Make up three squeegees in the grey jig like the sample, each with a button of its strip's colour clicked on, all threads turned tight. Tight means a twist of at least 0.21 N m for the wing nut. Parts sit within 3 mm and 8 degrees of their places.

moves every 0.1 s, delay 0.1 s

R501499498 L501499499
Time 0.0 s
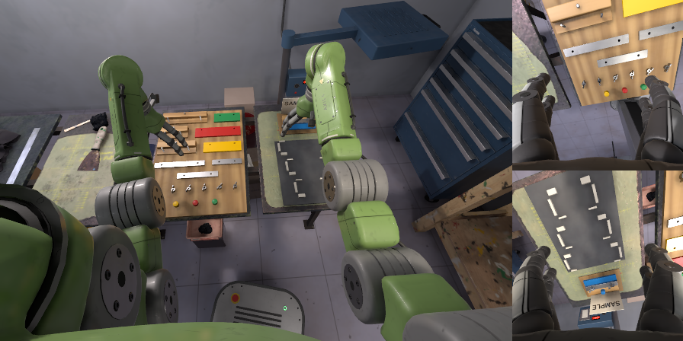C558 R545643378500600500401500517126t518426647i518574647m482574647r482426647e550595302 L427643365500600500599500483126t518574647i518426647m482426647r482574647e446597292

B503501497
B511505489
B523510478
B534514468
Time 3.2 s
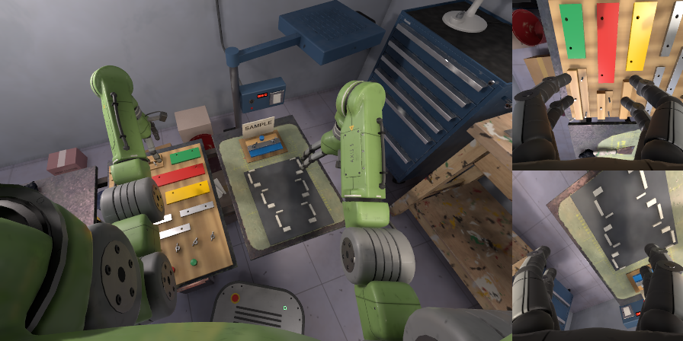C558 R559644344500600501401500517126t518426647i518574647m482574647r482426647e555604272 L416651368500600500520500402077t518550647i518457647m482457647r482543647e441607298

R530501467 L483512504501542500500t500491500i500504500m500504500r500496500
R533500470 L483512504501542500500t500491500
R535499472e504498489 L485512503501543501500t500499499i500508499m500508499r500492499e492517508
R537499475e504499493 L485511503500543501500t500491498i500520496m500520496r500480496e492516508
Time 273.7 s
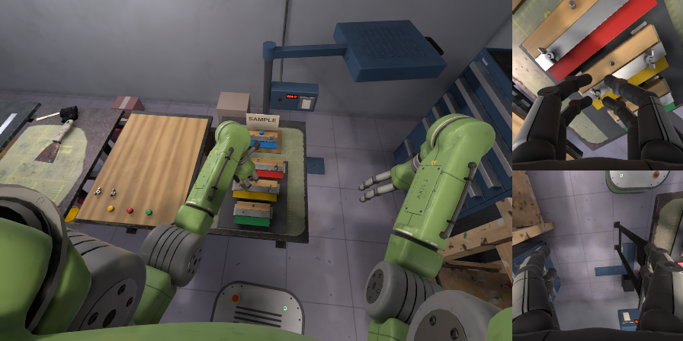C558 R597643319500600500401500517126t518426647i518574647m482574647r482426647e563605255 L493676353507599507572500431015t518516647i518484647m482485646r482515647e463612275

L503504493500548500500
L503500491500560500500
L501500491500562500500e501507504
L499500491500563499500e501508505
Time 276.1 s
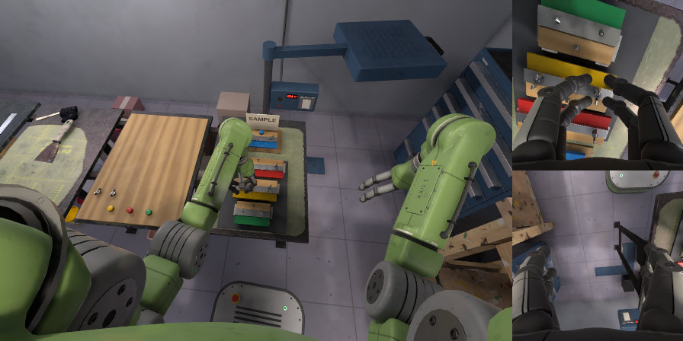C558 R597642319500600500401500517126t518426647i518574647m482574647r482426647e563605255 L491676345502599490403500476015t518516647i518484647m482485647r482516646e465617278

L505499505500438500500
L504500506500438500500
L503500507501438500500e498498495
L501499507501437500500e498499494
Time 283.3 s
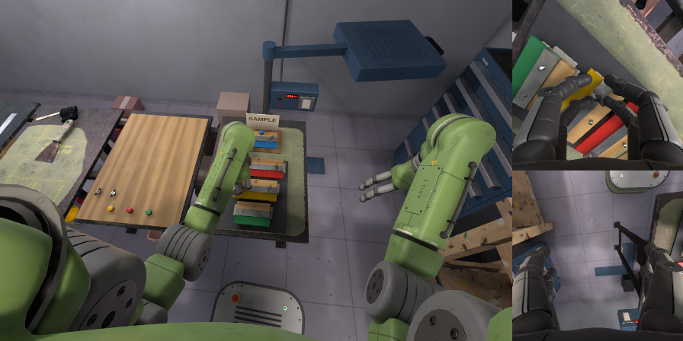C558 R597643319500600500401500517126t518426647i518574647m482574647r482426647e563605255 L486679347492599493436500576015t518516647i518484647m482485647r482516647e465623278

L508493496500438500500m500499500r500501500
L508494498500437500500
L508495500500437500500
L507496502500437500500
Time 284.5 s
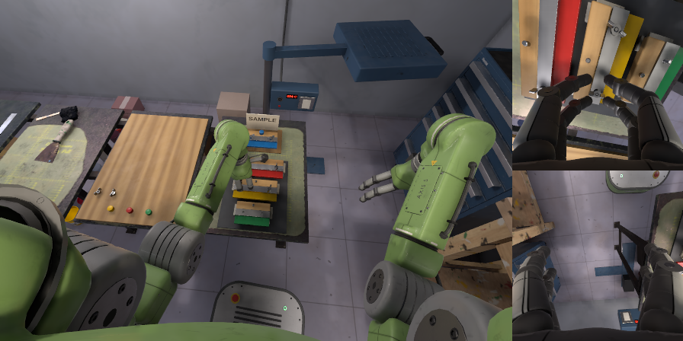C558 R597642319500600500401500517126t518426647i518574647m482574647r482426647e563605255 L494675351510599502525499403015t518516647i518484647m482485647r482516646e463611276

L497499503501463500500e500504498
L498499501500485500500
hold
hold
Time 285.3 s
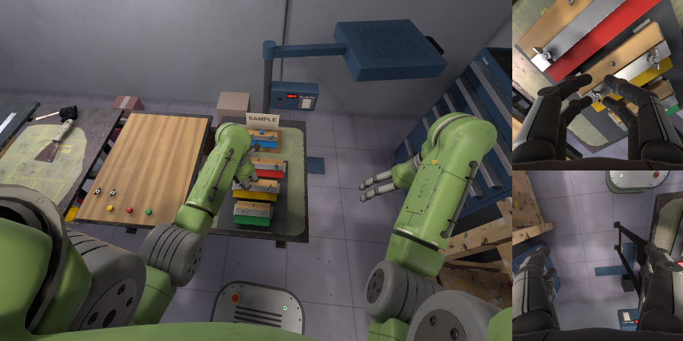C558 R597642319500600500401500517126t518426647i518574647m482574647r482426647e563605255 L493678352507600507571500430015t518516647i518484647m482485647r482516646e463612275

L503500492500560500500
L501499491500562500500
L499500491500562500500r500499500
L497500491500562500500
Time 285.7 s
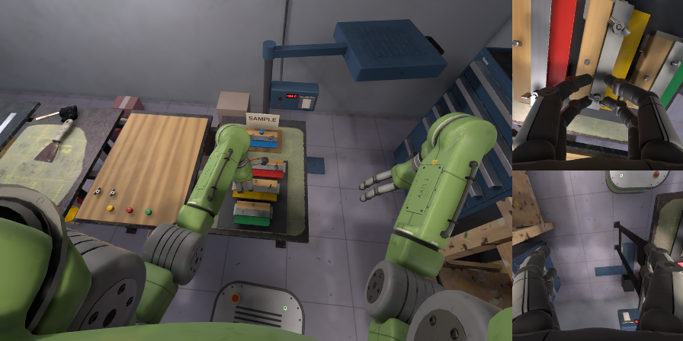C558 R597642319500600500401500517126t518426647i518574647m482574647r482426647e563605255 L494679349510600500502500400015t518516647i518484647m482484647r482516646e463614276

Re500499501 L496499492499563500500e502508506
L494499493499563500500r500498500
L493500494500563500500
L492500495500563500500
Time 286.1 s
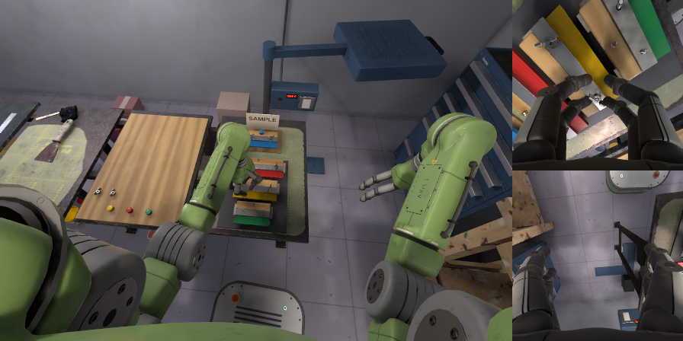C558 R597642319500600500401500517126t518426647i518574647m482574647r482426647e563605255 L492679346506599492423500436015t518516647i518484647m482484647r482516647e464617278

L492499498500562500500m500501499
L491499499499562500500
L492500501500562500500
L492499503500563500500
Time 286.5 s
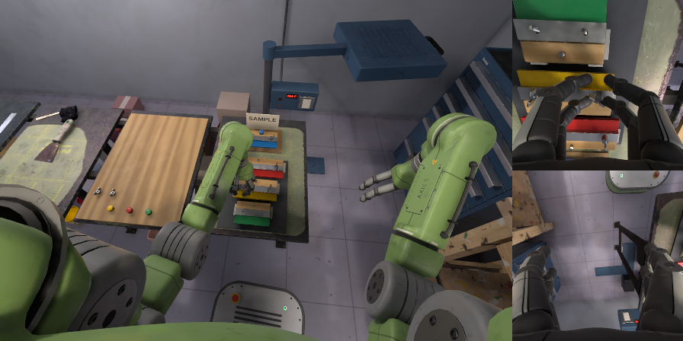C558 R597642319500600500401500517126t518426647i518574647m482574647r482426647e563605255 L489679345498599490402500520015t518516647i518484647m482484646r482516647e465620279

L493499505500563500500r500498499
L495499505500555500500m500502500
L499497500500513500500m500502500
L503495495500467500500r500498499
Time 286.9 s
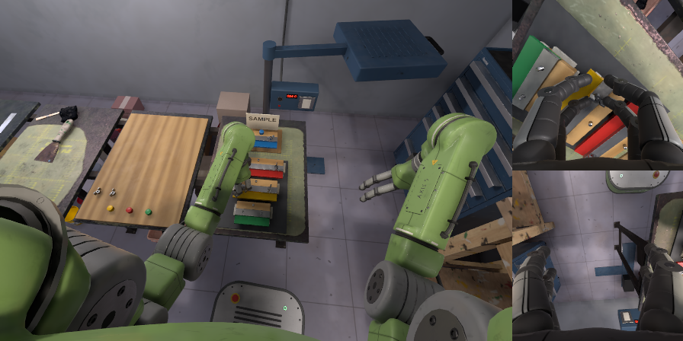C558 R597642319500600500401500517126t518426647i518574647m482574647r482426647e563605255 L486679347491599494451500587015t518516647i518484647m482484646r482516647e465624278

L505493493501442500500
L506494494500438500500m500499500e499489501
L507494496500437500500r500501500e499491502
L508494499500438500500r500501501
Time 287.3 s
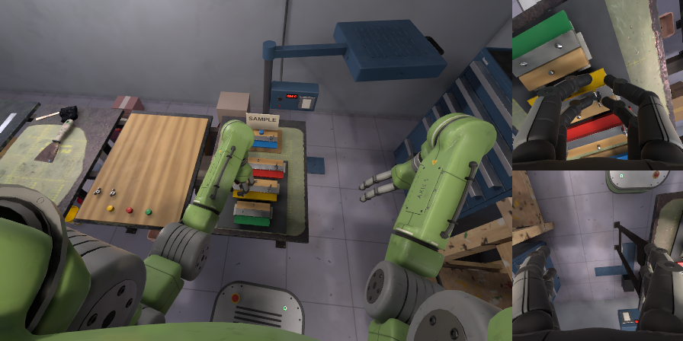C558 R597642319500600500401500517126t518426647i518574647m482574647r482426647e563605255 L488677345496599491409500541015t518516647i518484647m482485646r482514646e465620278

L508495500500437500500
L507496501500437500500
L506498503500437500500
L506498505500437499500
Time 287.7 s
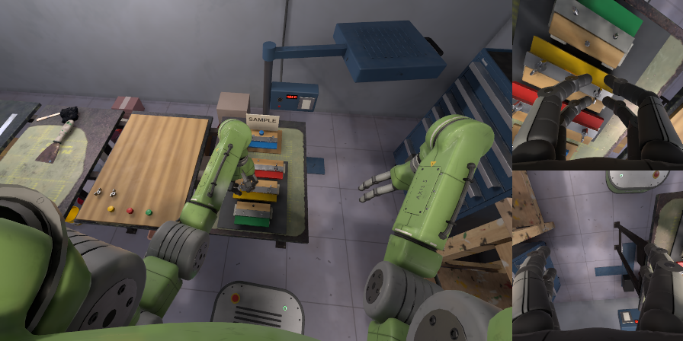C558 R597643319500600500401500517126t518426647i518574647m482574647r482426647e563606255 L491676345504599491411500454015t518516647i518484647m482484646r482515647e464617278

L504499506500438499500
L503499507500438500500
L500500508500437500500
L499500508501438500500e499500495
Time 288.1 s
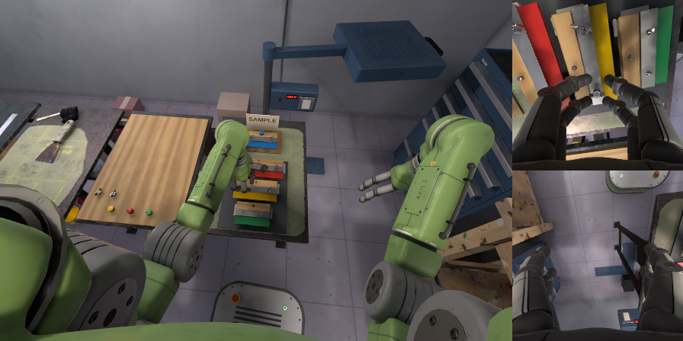C558 R597643319500600500401500517126t518426647i518574647m482574647r482426647e563606255 L494676349510599497480499402015t518516647i518484647m482484646r482515647e464614277

L497500506501437500500
L496498506501442500500
L497499503500463500500
L499499501500485500500
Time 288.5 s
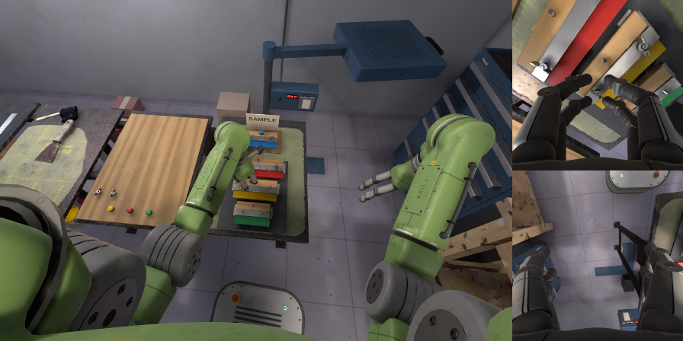C558 R597643319500600500401500517126t518426647i518574647m482574647r482426647e563605255 L493676352508599507563500422015t518516647i518484647m482484646r482515647e463612275

hold
hold
L499508499
L499515498500505500500
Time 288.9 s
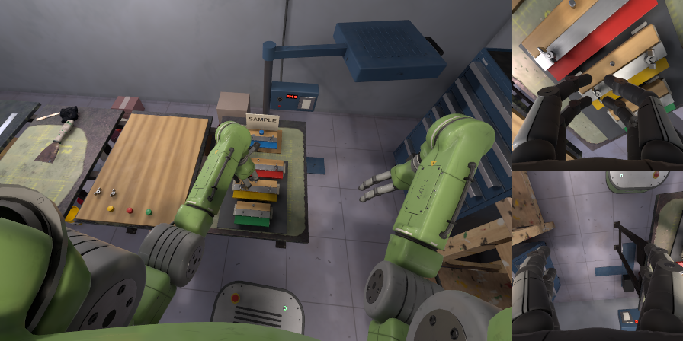C558 R597643319500600500401500517126t518426647i518574647m482574647r482426647e563605255 L493676353507599507573500431015t518516647i518484647m482484646r482515647e463611275

L501512495500525500500
L503504494500547500500
L503500492500560500500
L501500491500563500500
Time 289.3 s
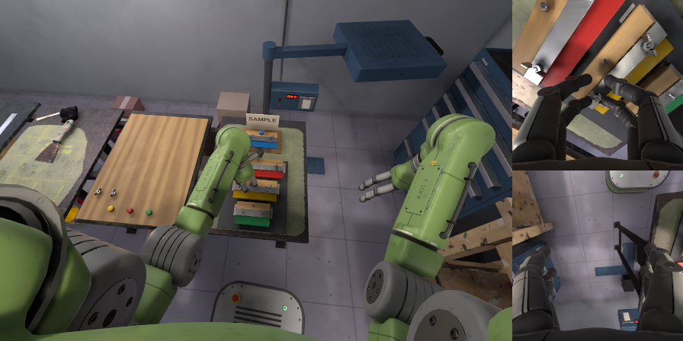C558 R597643319500600500401500517126t518426647i518574647m482574647r482426647e563605255 L493680351509599505546500411015t518516647i518484647m482484646r482516647e463614275

L499499491500563499500
L497500491500563500500r500499499
L495500492500563500500m500501500
L494499493500563500500
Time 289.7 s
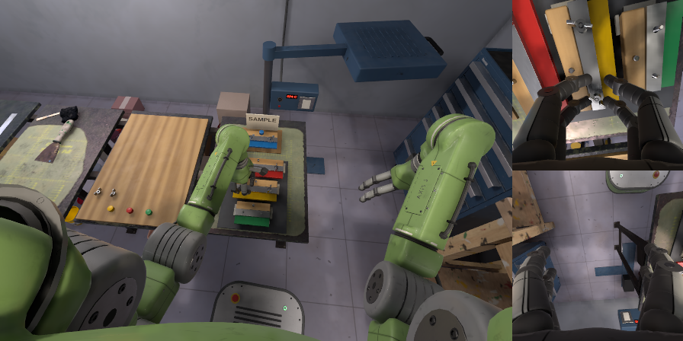C558 R597643319500600500401500517126t518426647i518574647m482574647r482426647e563605255 L493680347509599496459500409015t518516647i518484647m482484646r482516647e464615277

L493499494500562500500e502507505
Re500500501 L493499496500562500500e503510505
L492500497499563500500
L491499499500563500500
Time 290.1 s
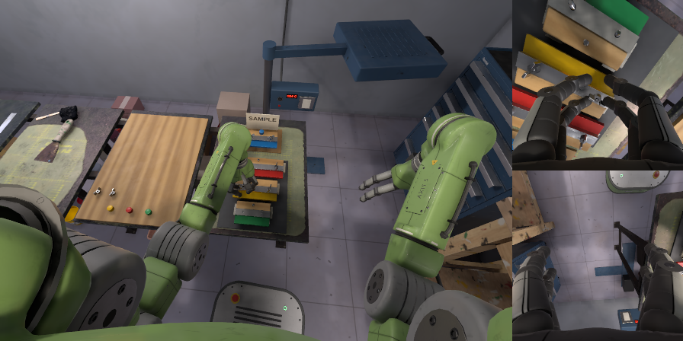C558 R597642319500600500401500517126t518426647i518574647m482574647r482426647e563605255 L491679345503599490403500475015t518516647i518484647m482484647r482516647e464618278

L491500501500563500500m500501500
L492500503500563501500r500498500
L494499505500562501500
L495499505500554500500
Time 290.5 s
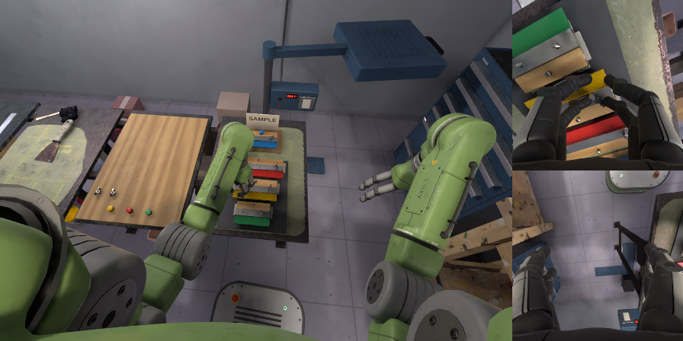C558 R597642319500600500401500517126t518426647i518574647m482574647r482426647e563605255 L487680346494599492420500560015t518516647i518484647m482484647r482516647e465622278

L499497500500513500500
L502495495500468500500r500497499
L505494493500443500500
L507493494500438500500r500500499
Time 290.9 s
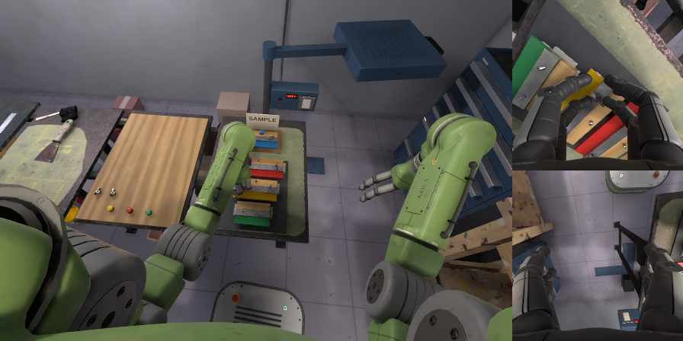C558 R597642319500600500401500517126t518426647i518574647m482574647r482426647e563605255 L486679346492599493436500577015t518516647i518484647m482485647r482515647e465622278

L507493496500437500500r500501500e499489501
L507494498500437500500e498492500
L507496500500437500500
L508497502500438500500
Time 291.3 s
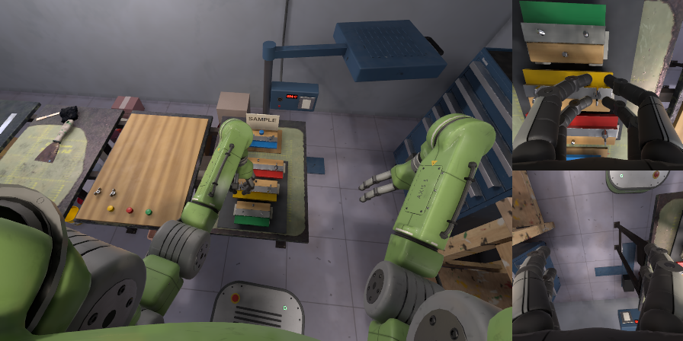C558 R597643319500600500401500517126t518426647i518574647m482574647r482426647e563605255 L490677345500599489400500497015t518516647i518484647m482485647r482515646e465618279

L507498504500437500500
L506498505501437500500
L504499505501438500500
L503499506500438499500
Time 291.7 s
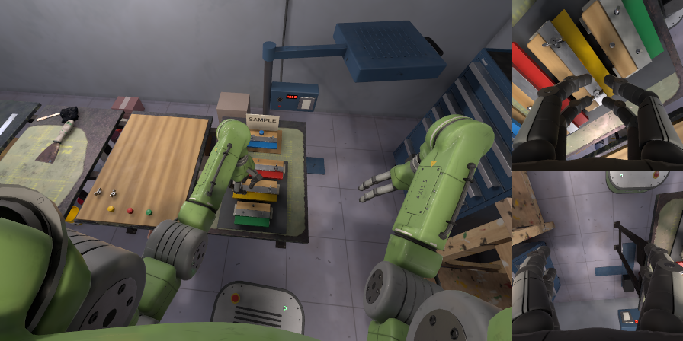C558 R597643319500600500401500517126t518426647i518574647m482574647r482426647e563606255 L493676347508599494440499420015t518516647i518484647m482485647r482515646e464614277

L501499508500437499500
L498500508500437500500
L497499507501438500500e499500495
L496499506501442500500e500504496
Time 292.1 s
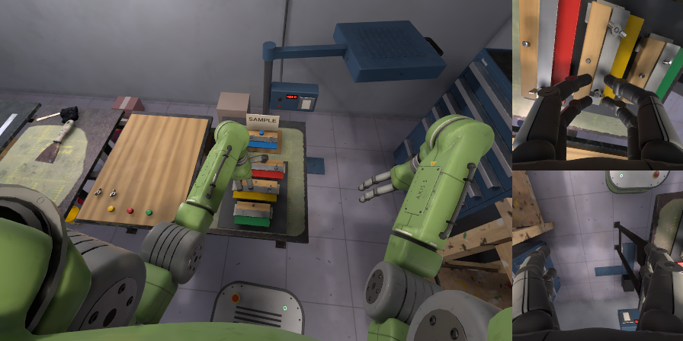C558 R597643319500600500401500517126t518426647i518574647m482574647r482426647e563606255 L494676351510599502525499403015t518516647i518484647m482485647r482515646e463612276

L497499503501462500500e500504498
L498499500500485500500
hold
hold
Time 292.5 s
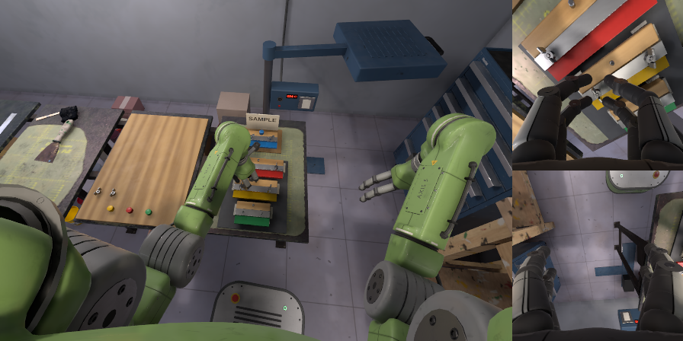C558 R597642319500600500401500517126t518426647i518574647m482574647r482426647e563605255 L493675352507599508573500431015t518516647i518484647m482485647r482515646e463612274

L500508500t500502500i500498500m500498500r500503501
L500515499500504500500
L502512496500525500500m500498500r500502500
L503505494500548500500
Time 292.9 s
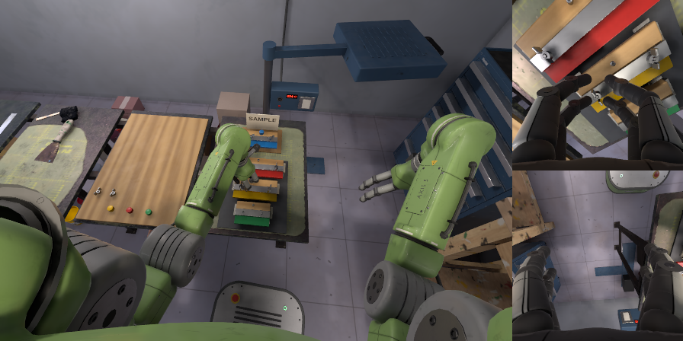C558 R597642319500600500401500517126t518426647i518574647m482574647r482426647e563605255 L493679352507599507571500430018t518517647i518483647m482484647r482517647e463613275

L503500492500560500500
L501500491500562500500
L499499491500562500500
L497499491500563499500e501507505
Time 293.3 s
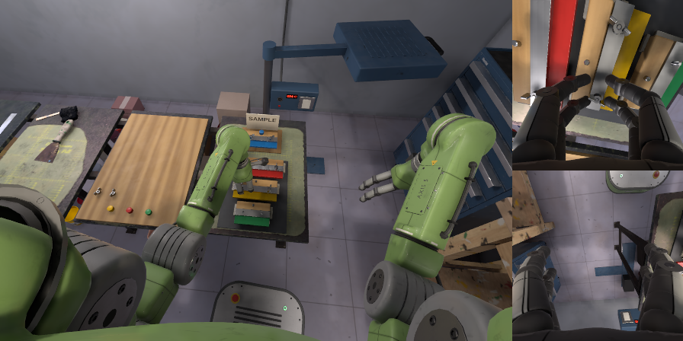C558 R597642319500600500401500517126t518426647i518574647m482574647r482426647e563605255 L494680349510600500502500400019t518518647i518483647m482482647r482518647e463615276

Re501501501 L495500492500563500500e502509505
L494499493500563500500r500499500
L493499494500563500500
L493500496500562500500
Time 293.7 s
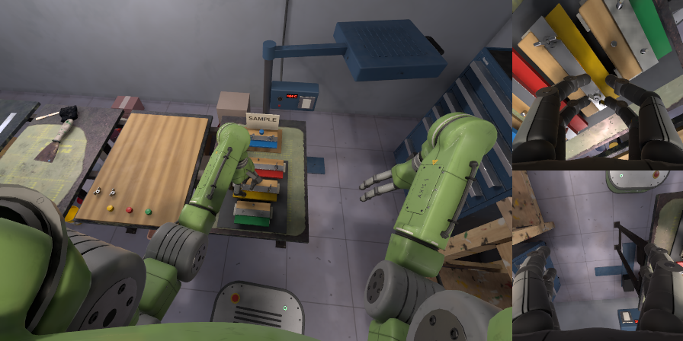C558 R597642319500600500401500517126t518426647i518574647m482574647r482426647e563605255 L492679346506599492423500436019t518518647i518483647m482482647r482518647e464617277

L492500497500562500500m500501499r500498499
L491499499500563500500
L491499501500563501500
L492499503500563501500r500498500
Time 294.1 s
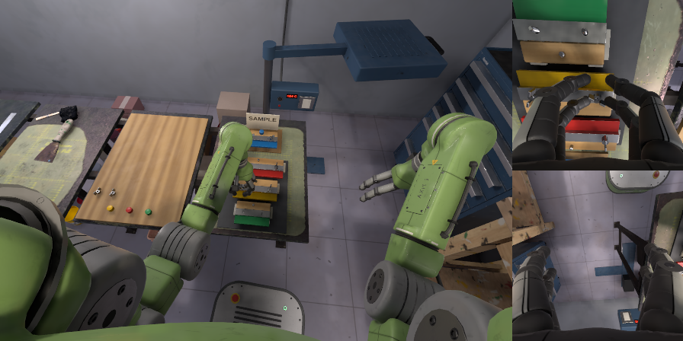C558 R597642319500600500401500517126t518426647i518574647m482574647r482426647e563605255 L489679345498599490402500520019t518518647i518483647m482482646r482518647e465620278

L494499504500563500500
L495499505500555500500r500497500
L498497501500515500500r500497499
L502495495500471500500m500502500e500495502
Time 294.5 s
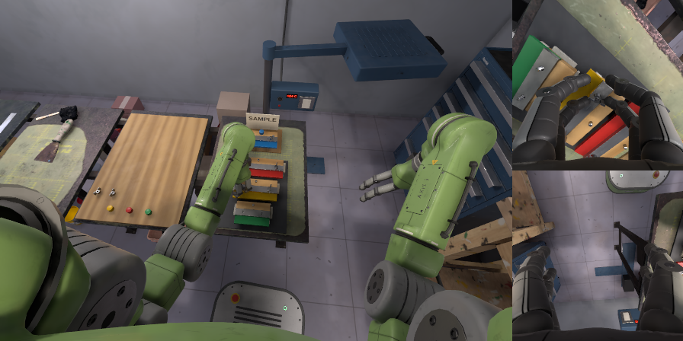C558 R597642319500600500401500517126t518426647i518574647m482574647r482426647e563605255 L486679347491599495451500587019t518518647i518483647m482482646r482518647e465624278

L505494493500448500500e500492502
L506494494500443500500m500500501r500501500
L506493497500443500500m500499500
L507494498500443500500
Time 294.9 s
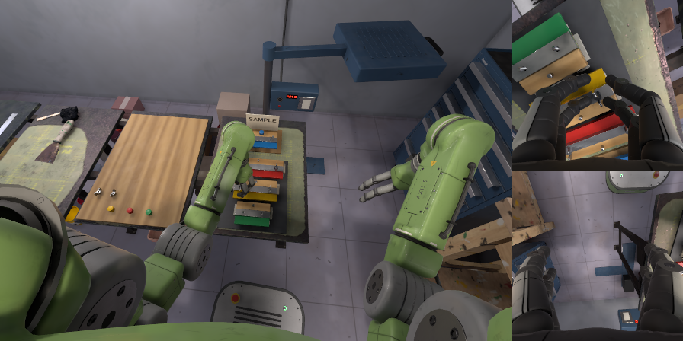C558 R597643319500600500401500517126t518426647i518574647m482574647r482426647e563606255 L488678346495599491412500547019t518518647i518483647m482483647r482516646e465622279

L507495499500442500500
L507496500500442500500
L506498502500442500500
L506499503500443499500
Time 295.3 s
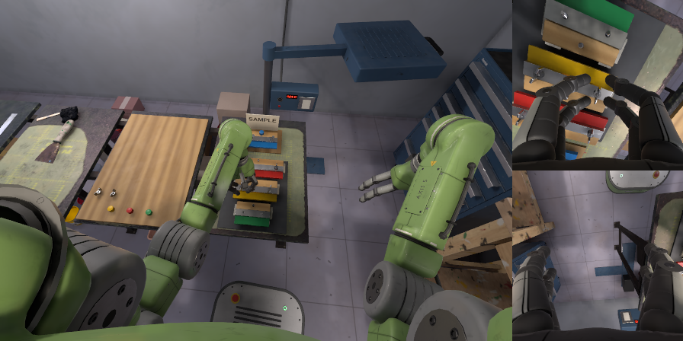C558 R597643319500600500401500517126t518426647i518574647m482574647r482426647e563606255 L491676345503599490406500467019t518518647i518483647m482482646r482517646e464617278

L505500504500443499500
L504499506500442500500
L502499507500443500500e499498496
L500499507501443500500e499500495
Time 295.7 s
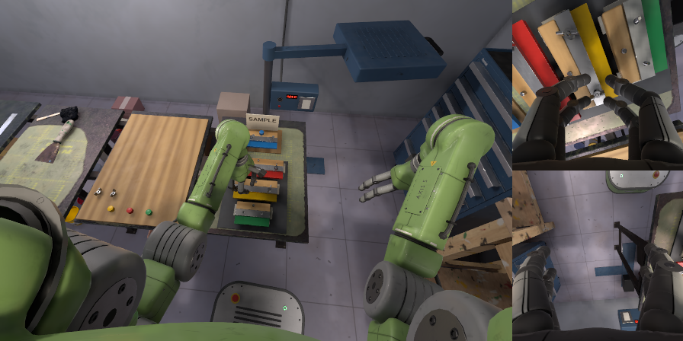C558 R597643319500600500401500517126t518426647i518574647m482574647r482426647e563606255 L494676348509599495460499408019t518518647i518482647m482482646r482517646e464614277

L499501507501443500500
L498504506500442500500
L496507506500442500500
L495508505500442500500
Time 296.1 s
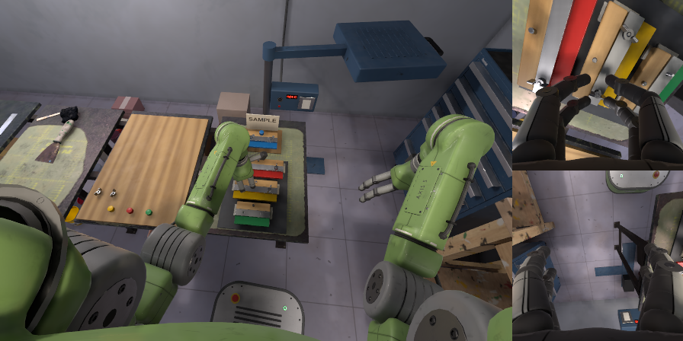C558 R597643319500600500401500517126t518426647i518574647m482574647r482426647e563606255 L493677351509599504540500408019t518518647i518482647m482482646r482517646e463613275

L494508504501443500500
L494508502501447500500
L495504501501466500500
L498500500501486500500
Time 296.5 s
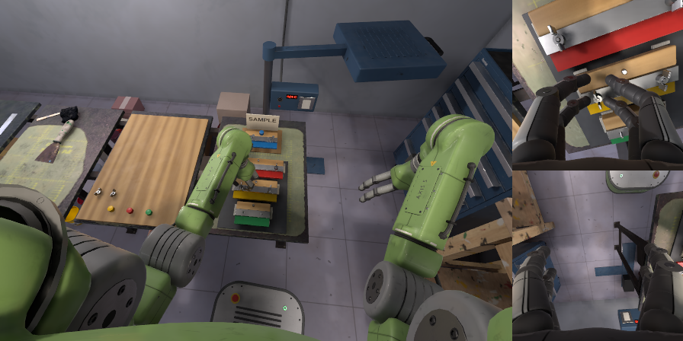C558 R597643319500600500401500517126t518426647i518574647m482574647r482426647e563606255 L491681353504599509594500465019t518518647i518482647m482482646r482517646e464612275

hold
L499500499
hold
hold
Lt500495500i500506499m500504500r500496500
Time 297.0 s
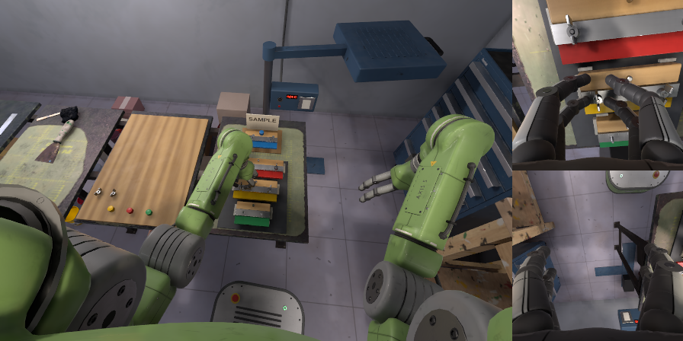C558 R597643319500600500401500517126t518426647i518574647m482574647r482426647e563606255 L490681354502599511597500477019t518518647i518482647m482482646r482517646e464612274

hold
Lt500495500i500506500m500504500r500496500
Lt500495500i500505500m500504500r500495500
Lt500495500i500505500m500504500r500501500
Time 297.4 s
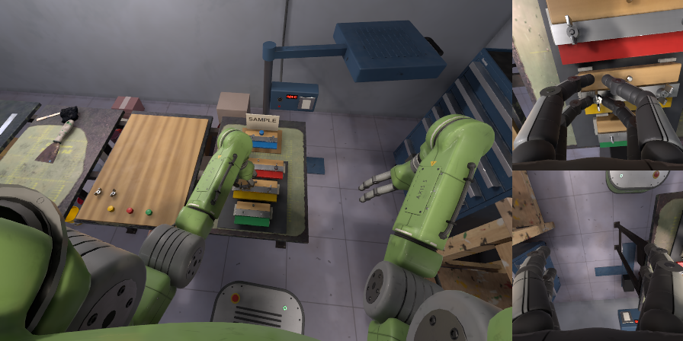C558 R597643319500600500401500517126t518426647i518574647m482574647r482426647e563606255 L491681354502599511597500477008t518512647i518488647m482486646r482514647e463612274

Lt500495500i500505500m500502500r500501500
Lt500495500i500505500m500499500
Lt500497499i500504498m500506498r500493498
Lt500490494i500516491m500518492r500481492
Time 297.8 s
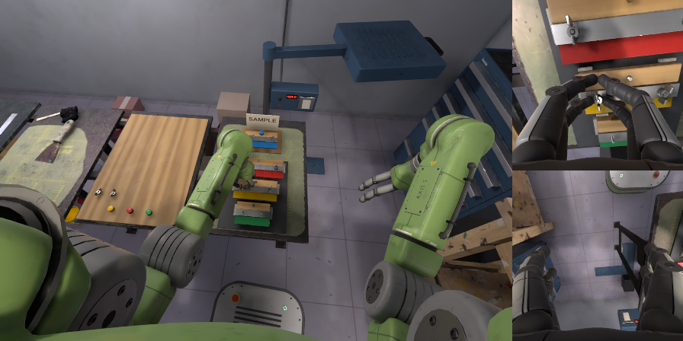C558 R597643319500600500401500517126t518426647i518574647m482574647r482426647e563606255 L490681354502599511597500477000t518507647i518493647m482487647r482515647e464612274

Lt500488493i500519489m500522490r500478490
L501500498500512500500t500495497i500508496m500511496r500489496
L504502496499534500500t500500499i500501499m500501500r500498500
L505502495499550500500
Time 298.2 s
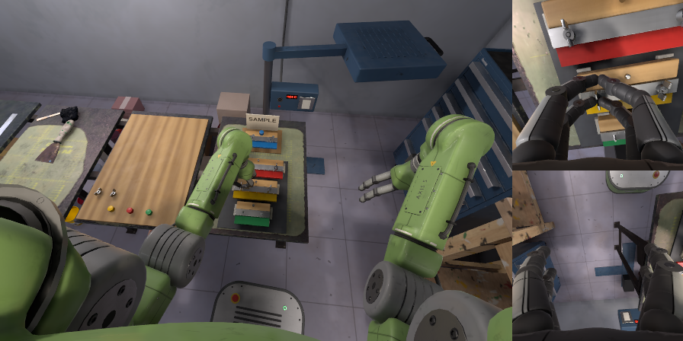C558 R597643319500600500401500517126t518426647i518574647m482574647r482426647e563606255 L491680354503599510594500465000t518506646i518495646m482492645r482509645e463612275

L505502494500556500500t500500499r500499500
L504502493500558500500e500508502
L503503491500558500500t500499500e500508503
L501502491500558500500e500507503
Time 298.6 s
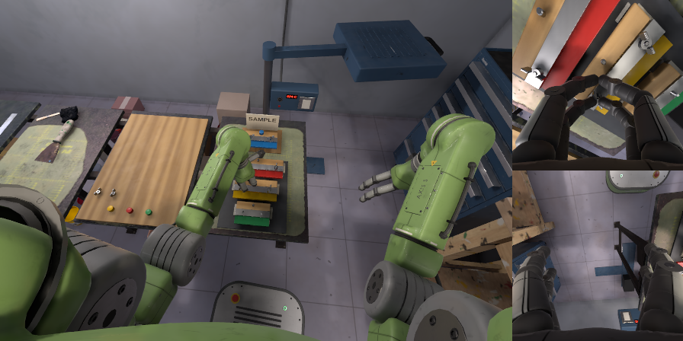C558 R597642319500600500401500517126t518426647i518574647m482574647r482426647e563605255 L494679351509599504541500409000t518508645i518494645m482492645r482509645e463613275

Re500499501 L499502491499558500500t500498500e501506504
L498503491499558499500t500495498i500506498m500505498r500495498
L496503492499558499500t500498499i500503499m500502499r500499499
L495502492500558500500r500499500
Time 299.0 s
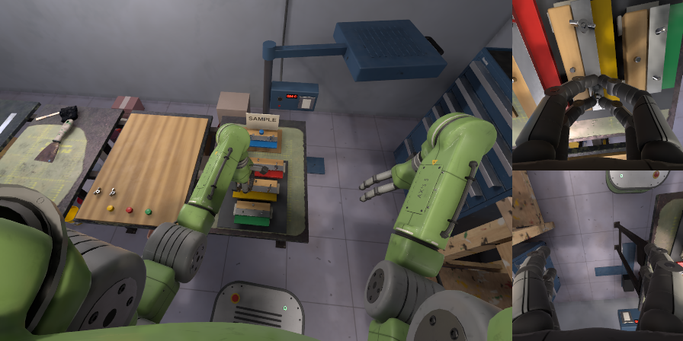C558 R597642320500600500401500517126t518426647i518574647m482574647r482426647e563605255 L494679348509599496462500407000t518507646i518494645m482492645r482510645e464615277

L494502493500558500500r500498500
L493502494499558500500
L492502496499558500500m500502500
L492502498499558500500
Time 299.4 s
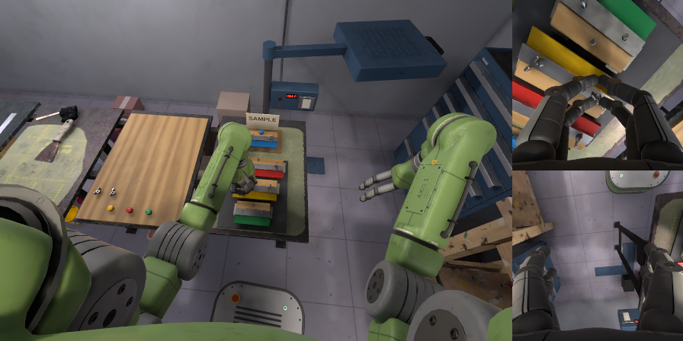C558 R597642320500600500401500517126t518426647i518574647m482574647r482426647e563605255 L491679346503600491407500464000t518507646i518494645m482491645r482510645e464617278

L492502499499558500500
L492502500499558500500
L492502502500558500500
L494502502500546500500
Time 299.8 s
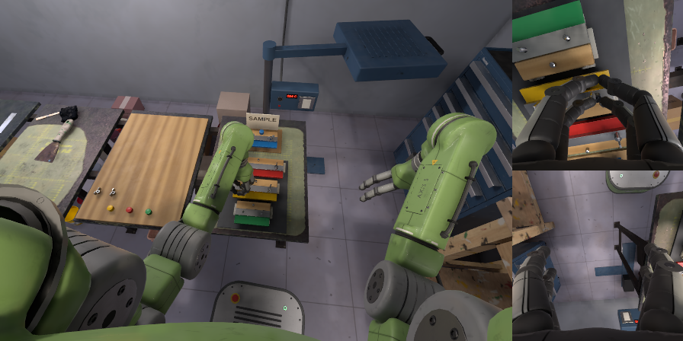C558 R597642319500600500401500517126t518426647i518574647m482574647r482426647e563605255 L488679346496599491410500544000t518507646i518494645m482491645r482513646e465619279

L496502500499524501500
L498502498499508501500
hold
hold
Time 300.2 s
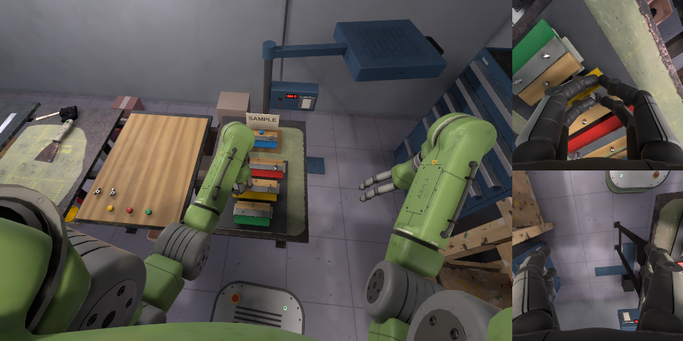C558 R597642319500600500401500517126t518426647i518574647m482574647r482426647e563605255 L487679347493599493428500569000t518507646i518494645m482489646r482513647e465621279

L497502500500522500500
Re500499501 L496502502500539500500e501512500
L497502502499532501500
L498502500499514501500
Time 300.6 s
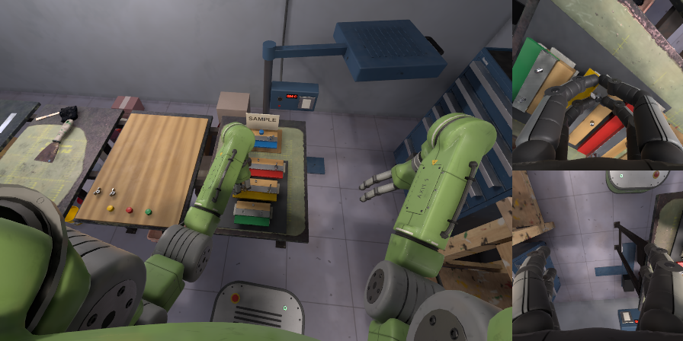C558 R597642319500600500401500517126t518426647i518574647m482574647r482426647e563605255 L486679348492600496453500588000t518507646i518494645m482489646r482515647e465624278

hold
hold
hold
L499502498500500501500t500502500i500498500m500500499r500497498
L499501497500497501500t500510501i500489501m500493500r500503499
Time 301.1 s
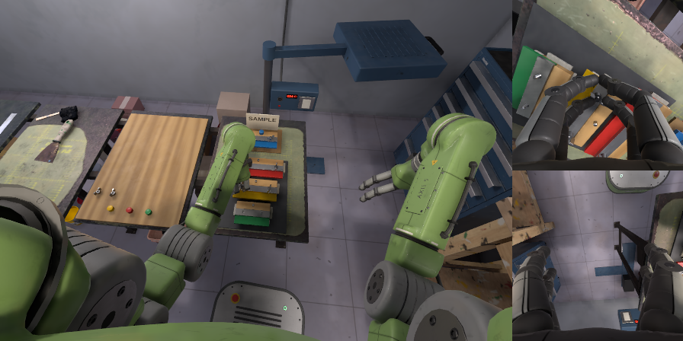C558 R597642319500600500401500517126t518426647i518574647m482574647r482426647e563605255 L486680348491600496457500590000t518508646i518494645m482489646r482515647e465624278

L499501497500495500500t500514501i500484501m500489501r500507500
L500499498500491500500t500512501i500486501m500489501r500508500
L501498498500488500500r500506500
L501497497500484500500m500497500r500503500
